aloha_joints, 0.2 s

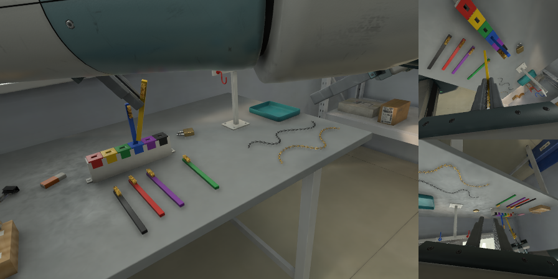R joints 87 20 -100 123 -145 35 -110, 498 191 180, 22 83 -50, -90 37 22, 26. L joints 98 97 -92 91 121 -82 -96, 451 614 207, 28 -50 -82, 96 10 26, 7. Torso joints 627. Camera -113 369 369, 90 13 -42, 10 -99 -9
[1.709, 1.701, -1.604, 1.583, 2.116, -1.438, -1.673, 0.05, 1.516, 0.355, -1.750, 2.141, -2.532, 0.603, -1.912, 0.20, 0.627]

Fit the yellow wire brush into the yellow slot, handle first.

[1.695, 1.709, -1.605, 1.427, 2.211, -1.464, -1.618, 0.00, 1.516, 0.355, -1.750, 2.141, -2.531, 0.602, -1.912, 0.20, 0.627]
